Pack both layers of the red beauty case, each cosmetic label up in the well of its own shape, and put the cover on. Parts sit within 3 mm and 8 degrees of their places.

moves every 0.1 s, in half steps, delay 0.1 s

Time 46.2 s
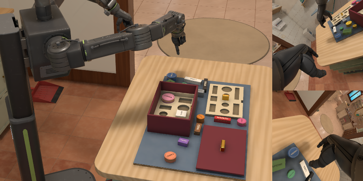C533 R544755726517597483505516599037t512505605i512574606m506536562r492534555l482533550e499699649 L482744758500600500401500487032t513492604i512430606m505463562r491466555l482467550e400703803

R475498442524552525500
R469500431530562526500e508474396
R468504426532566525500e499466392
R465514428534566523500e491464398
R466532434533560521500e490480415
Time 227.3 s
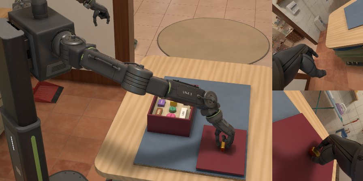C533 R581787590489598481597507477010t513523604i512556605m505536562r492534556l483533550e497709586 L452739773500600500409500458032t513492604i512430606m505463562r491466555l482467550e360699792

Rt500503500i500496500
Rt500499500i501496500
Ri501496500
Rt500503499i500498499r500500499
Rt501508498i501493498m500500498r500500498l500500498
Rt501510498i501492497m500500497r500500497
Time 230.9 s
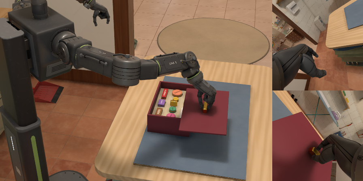C533 R563757615493598483598503478006t512526604i513551605m505538553r491536547l482535543e488694577 L452739773500600500409500458032t513492604i512430606m505463562r491466555l482467550e360700792

R422494595504500499500e519422547
R422498597504500499500e524432554
R424498599505500497500e526428566
R424498597e527438569
R430498588504500499500e527446572
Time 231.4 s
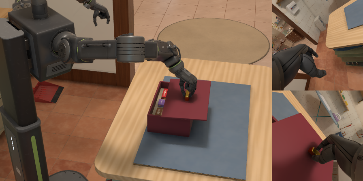C533 R545756638496599485598501478006t512526604i513551605m505538553r491536547l482535543e493676590 L452739773500600500409500458032t513492604i512430606m505463562r491466555l482467550e360700792

R441498574e521452569
R455498554504500499500e513458558
R471496533e508474542
R484498517
R493500505
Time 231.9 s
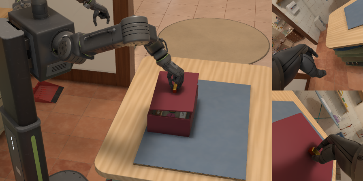C533 R537756649496599486598500478006t512526604i513551605m505538553r491536547l482535543e496669600 L452739774500600500409500458032t513492604i512430606m505463562r491466555l482467550e360700792

R498504500
R498508498
R498510500
hold
hold
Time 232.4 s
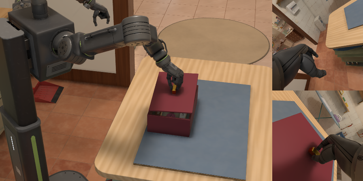C533 R536758650496599487598501478006t512526604i513551605m505538553r491536547l482535543e497670601 L452739773500600500409500458032t513492604i512430606m505463562r491466555l482467550e360700792

hold
R498502500500502498500
R500508500498504498500
R502512502497506495500
R502514502497508495500t501509497
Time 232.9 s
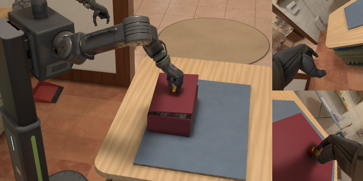C533 R537759650497599487597500477006t512526604i513551605m505538553r491536547l482535543e498670602 L452739773500600500409500458032t513492604i512430606m505463562r491466555l482467550e360700792

R498518502
R496520499
R494516499
R494510499
R496508499503500507500
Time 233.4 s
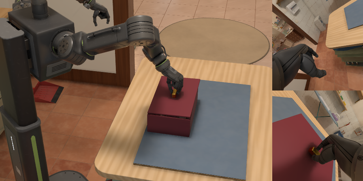C533 R537764650498599485596498474005t513527604i513551605m505538553r491536547l482535543e500672606 L452739773500600500409500458032t513492604i512430606m505463562r491466555l482467550e360700792

R500508498502498511500
R501508494
R500504492499500506500
R497506493495500503500
R498508498491500502500
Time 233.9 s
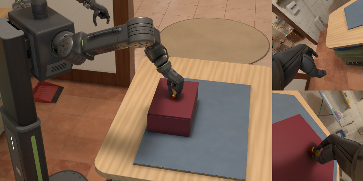C533 R537766649493599485597503474006t512526604i513551605m505538553r491536547l482535543e501673605 L452739773500600500409500458032t513492604i512430606m505463562r491466555l482467550e360700792

R500508502489500502500
R499506506491500502500
R499504504
R500504502498500500500
hold
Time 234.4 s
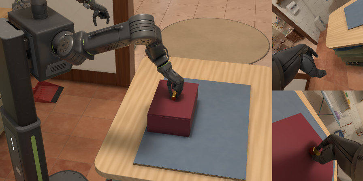C533 R537767650491598480597503474005t511527604i513551605m505538553r491536547l482535543e502672610 L452739774500600500409500458032t513492604i512430606m505463562r491466555l482467550e360700792

hold
hold
R500498498
R498492498
R498482498
R498470498
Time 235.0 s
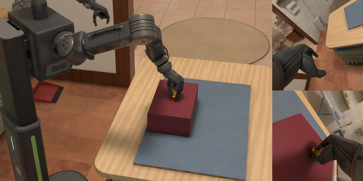C533 R537767650492598480597503474005t512526604i513551605m505538553r491536547l482535543e502672610 L452739774500600500409500458032t513492604i512430606m505463562r491466555l482467550e360700792

R498456500
R496448499
R498450500
R498456500
R498466500e487476504
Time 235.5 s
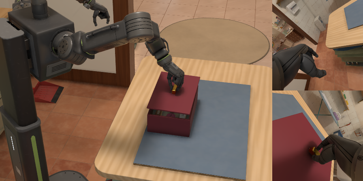C533 R537758650492598480597503474005t512526604i513551605m505538553r491536547l482535543e499669606 L452739773500600500409500458032t513492604i512430606m505463562r491466555l482467550e360700792

R498476500e489476512
R498486500
hold
hold
hold
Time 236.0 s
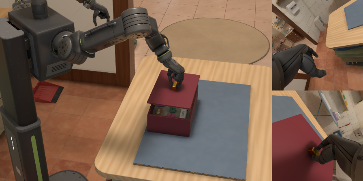C533 R537754650492598480596503474005t512526604i513551605m505538553r491536547l482535543e497665607 L452739774500600500409500458032t513492604i512430606m505463562r491466555l482467550e360700792

Rt502509498i501493498
hold
hold
hold
hold
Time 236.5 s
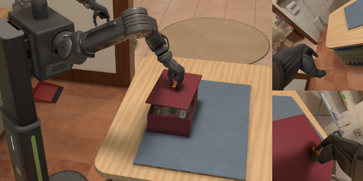C533 R537754650492598480597503474005t514527604i513552605m505538553r491536547l482535543e497665607 L452739773500600500409500458032t513492604i512430606m505463562r491466555l482467550e360700792

Rt499507498
hold
hold
hold
hold
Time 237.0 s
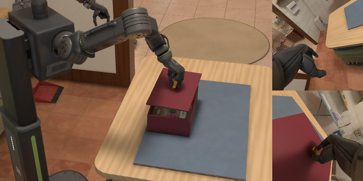C533 R537754650492598480597503474005t513527604i513551605m505538553r491536547l482535543e497665607 L452739773500600500409500458032t513492604i512430606m505463562r491466555l482467550e360700792

hold
hold
hold
hold
hold
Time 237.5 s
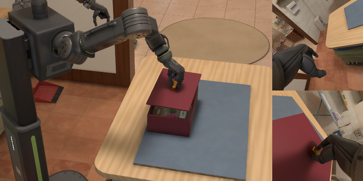C533 R537754650492598480597503474005t513527604i513551605m505538553r491536547l482535543e497665607 L452739773500600500409500458032t513492604i512430606m505463562r491466555l482467550e360700792

hold
hold
hold
hold
hold
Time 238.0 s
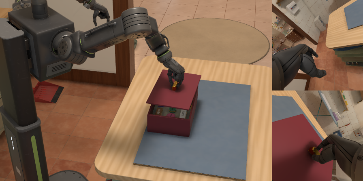C533 R537754650492598480597503474005t513527604i513551605m505538553r491536547l482535543e497665607 L452739773500600500409500458032t513492604i512430606m505463562r491466555l482467550e360700792

hold
hold
R496504501498498498500
R495512503499496496500
R495522505499492494500
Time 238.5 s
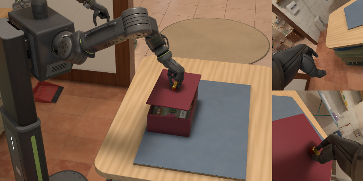C533 R537755650493598479597502475005t513527604i513551605m505538553r491536547l482535543e497665608 L452739773500600500409500458032t513492604i512430606m505463562r491466555l482467550e360700792

R495530505500492492500
R493530505500492492500
R493526505500492492500
R493522503
R496520501
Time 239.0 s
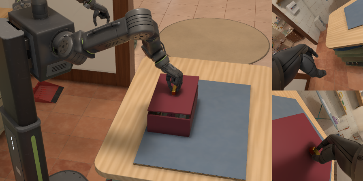C533 R536762651499598479598496481005t513527604i513551605m505538553r491536547l482535543e500668610 L452739773500600500409500458032t513492604i512430606m505463562r491466555l482467550e360700792

R494516499
R494510499502500502500
R496510499503500507500
R500508498504500511500
R501506494502500511500
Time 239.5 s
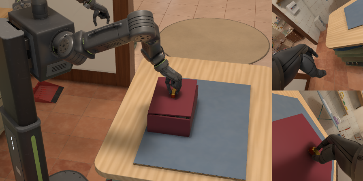C533 R536765651496598480598500481005t512527604i513552605m505538553r491536547l482535543e501670611 L452739773500600500409500458032t513492604i512430606m505463562r491466555l482467550e360700792

R500504492499500506500
R497506493493500503500
R498510498491500502500
R500512502489500502500
R500514502491500502500
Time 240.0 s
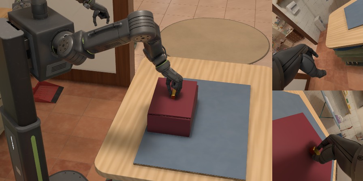C533 R536766651493597476598502481005t512527604i513551605m505538553r491536547l482535543e502670613 L452739774500600500409500458032t513492604i512430606m505463562r491466555l482467550e360700792

hold
R498510500498500502500t503507498i501496499
R498510500
Rt504507498
Ri501495499
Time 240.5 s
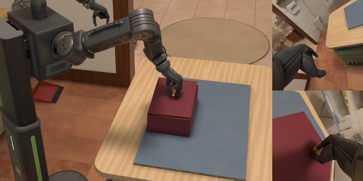C533 R536766651493596473598501481005t512527604i513552605m505538553r491536547l482535543e503670615 L451739773500600500409500458032t513492604i512430606m505463562r491466555l482467550e360700792

Rt504506499
R498506498i501497500
R498500498
R498488498
R498476500
R498460500t499506498
R496450499t496505499
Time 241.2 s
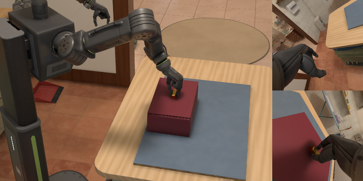C533 R536763651492596473598502481005t516528604i513553606m505538553r491536547l482535543e501668613 L452739774500600500409500458032t513492604i512430606m505463562r491466555l482467550e360700792

R496448497e481474492
R496458497t499503499i500498500
R498470500t502501499
R500480500
Rt502500500
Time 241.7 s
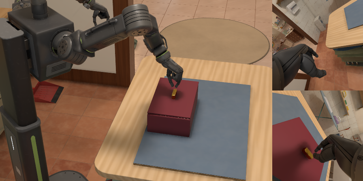C533 R536755651493596474598502481000t514533602i514549606m505538553r491536547l482535543e498664611 L452739774500600500409500458032t513492604i512430606m505463562r491466555l482467550e360700792

hold
hold
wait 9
R499504504498500498500
R500510510497500495500
R502516513497498495500
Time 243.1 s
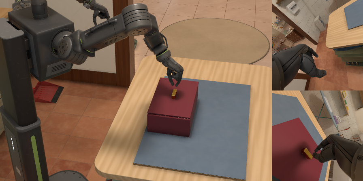C533 R536754651493596473598502481000t515533603i514549606m505538553r491536547l482535543e497663611 L452739773500600500409500458032t513492604i512430606m505463562r491466555l482467550e360700792

R501520515497498495500
R501524515497498495500
R501526515497500493500
R500522508
R499518504
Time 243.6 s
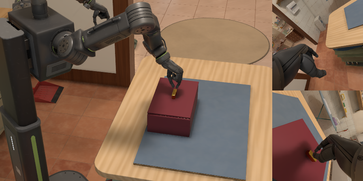C533 R537759654497595470598498481000t515533603i514549606m505538553r491536547l482535543e501665618 L452739774500600500409500458032t513492604i512430606m505463562r491466555l482467550e360700792

R498518500
R498520500
R494520499
R494522499501500504500
R497526495502500509500
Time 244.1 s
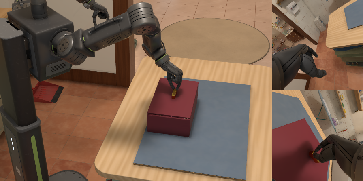C533 R537762655498595470598496481000t514534602i513550606m505538553r491536547l482535543e502667620 L451739773500600500409500458032t513492604i512430606m505463562r491466555l482467550e360699792

R501530494504500513500
R500532490502500513500
R498534487500500512500
R498538487496500509500
R498544491492500509500
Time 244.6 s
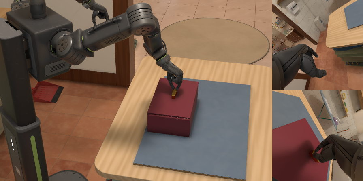C533 R537762655495595470598500482000t514534602i513550605m505538553r491536547l482535543e502667620 L451739774500600500409500458032t513492604i512430606m505463562r491466555l482467550e360700792

R497546493490500508500
R507504497500500500500 L507500497
hold
Rt500499500
Rt500502500i500503501
